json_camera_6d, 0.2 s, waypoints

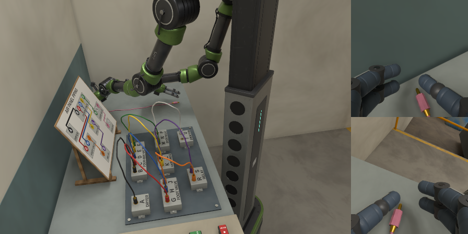R 2 -136 1612, 86 31 40, 38 12 -92, 22, tips 0 -20 146, 12 19 146, -12 19 147. L -523 -70 1564, -82 49 31, 26 -18 95, 22, tips 0 20 145, 12 -19 146, -12 -19 146. Base. Camera 822, -6 -84 -54
{"right": {"position": [0.002, -0.136, 1.612], "rotation": [0.334, -0.942, 0.017, 0.383, 0.119, -0.916], "gripper": 0.022, "thumb": [0.000, -0.020, 0.146], "index": [0.012, 0.019, 0.146], "middle": [-0.012, 0.019, 0.147]}, "left": {"position": [-0.523, -0.070, 1.564], "rotation": [-0.519, -0.855, -0.021, 0.256, -0.179, 0.950], "gripper": 0.022, "thumb": [0.000, 0.020, 0.145], "index": [0.012, -0.019, 0.146], "middle": [-0.012, -0.019, 0.146]}, "base": [0.000, 0.000, 0.000]}

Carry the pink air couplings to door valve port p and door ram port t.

{"right": {"position": [-0.011, -0.106, 1.631], "rotation": [0.331, -0.943, 0.020, 0.389, 0.118, -0.914], "gripper": 0.022, "thumb": [0.000, -0.021, 0.145], "index": [0.012, 0.019, 0.147], "middle": [-0.012, 0.019, 0.146]}, "left": {"position": [-0.506, -0.044, 1.587], "rotation": [-0.524, -0.851, -0.027, 0.252, -0.185, 0.950], "gripper": 0.023, "thumb": [0.000, 0.021, 0.145], "index": [0.012, -0.020, 0.146], "middle": [-0.012, -0.019, 0.146]}, "base": [0.000, 0.000, -0.001]}
